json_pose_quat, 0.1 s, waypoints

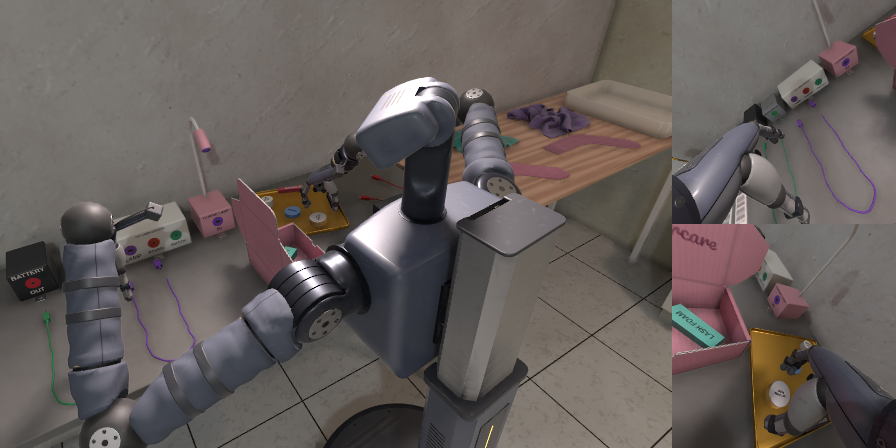R 530 -109 892, 0 1 -100, 82 57 0, 69, tips 15 5 125, 23 88 125, 7 89 125, -10 40 67, -21 39 60. L 414 448 1005, 0 0 -100, -100 0 0, 96, tips 15 12 123, 23 -106 124, 6 -106 125, -10 -40 66, -21 -39 60. Base. Camera -367 470 1588, 66 -47 -58, -59 -81 -2
{"right": {"position": [0.530, -0.109, 0.892], "rotation": [0.002, -0.461, -0.887, -0.002], "gripper": 0.069, "thumb": [0.015, 0.005, 0.125], "index": [0.023, 0.088, 0.125], "middle": [0.007, 0.089, 0.125], "ring": [-0.010, 0.040, 0.067], "little": [-0.021, 0.039, 0.060]}, "left": {"position": [0.414, 0.448, 1.005], "rotation": [0.000, -0.707, 0.707, 0.000], "gripper": 0.096, "thumb": [0.015, 0.012, 0.123], "index": [0.023, -0.106, 0.124], "middle": [0.006, -0.106, 0.125], "ring": [-0.010, -0.040, 0.066], "little": [-0.021, -0.039, 0.060]}, "base": [0.000, 0.000, 0.000]}

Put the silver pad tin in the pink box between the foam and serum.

{"right": {"position": [0.560, -0.118, 0.872], "rotation": [-0.001, -0.550, -0.835, -0.003], "gripper": 0.068, "thumb": [0.015, 0.005, 0.124], "index": [0.023, 0.089, 0.125], "ring": [-0.010, 0.040, 0.065], "little": [-0.021, 0.039, 0.059]}, "left": {"position": [0.414, 0.449, 1.004], "little": [-0.022, -0.039, 0.059]}}
